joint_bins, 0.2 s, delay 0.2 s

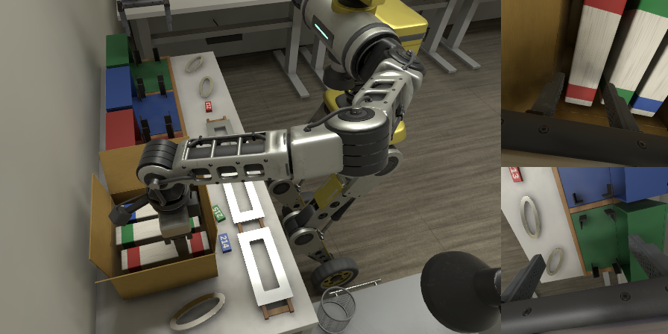R joints 122 45 -119 76 112 -91 -64, 513 -313 217, 0 0 -100, 100 -1 0, 110. L joints 109 47 -120 71 108 -80 19, 533 350 112, 0 0 -100, 0 -100 0, 52. Torso joints 371. Base. Camera 505 737 711, -19 -65 -74, -96 28 0

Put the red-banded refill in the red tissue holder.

128 128 128 128 128 128 128 255 123 128 128 128 126 133 128 121 128 128 128 128
